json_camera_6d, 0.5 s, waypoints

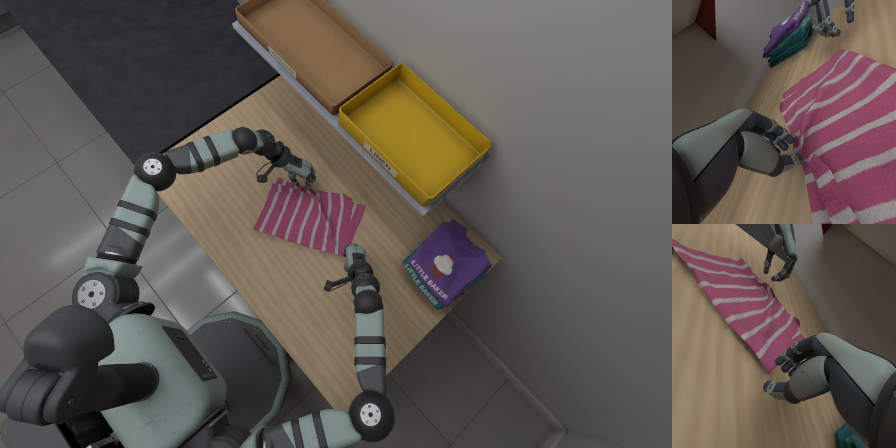R 31 106 1121, -19 26 94, 6 -96 28, 25, tips 13 21 105, 17 58 106, 3 58 105, -10 58 102. L -105 -124 1192, 0 46 89, -100 -6 3, 15, tips 13 -25 105, 18 -53 105, 4 -53 105, -10 -54 102. Base. Camera 1963, 6 -32 -95
{"right": {"position": [0.031, 0.106, 1.121], "rotation": [-0.979, -0.113, -0.170, 0.062, -0.958, 0.280], "gripper": 0.025, "thumb": [0.013, 0.021, 0.105], "index": [0.017, 0.058, 0.106], "middle": [0.003, 0.058, 0.105], "ring": [-0.010, 0.058, 0.102]}, "left": {"position": [-0.105, -0.124, 1.192], "rotation": [-0.062, 0.886, -0.460, -0.998, -0.057, 0.027], "gripper": 0.015, "thumb": [0.013, -0.025, 0.105], "index": [0.018, -0.053, 0.105], "middle": [0.004, -0.053, 0.105], "ring": [-0.010, -0.054, 0.102]}, "base": [0.000, 0.000, 0.000]}

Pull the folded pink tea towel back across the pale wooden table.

{"right": {"position": [0.031, 0.106, 1.122], "rotation": [-0.979, -0.113, -0.170, 0.062, -0.958, 0.280], "gripper": 0.025, "thumb": [0.012, 0.021, 0.105], "index": [0.017, 0.058, 0.106], "middle": [0.003, 0.058, 0.105], "ring": [-0.011, 0.058, 0.102]}, "left": {"position": [-0.095, -0.097, 1.183], "rotation": [-0.063, 0.889, -0.454, -0.998, -0.055, 0.030], "gripper": 0.015, "thumb": [0.013, -0.025, 0.105], "index": [0.018, -0.053, 0.106], "middle": [0.003, -0.053, 0.105], "ring": [-0.010, -0.054, 0.102]}, "base": [0.010, 0.026, 0.000]}
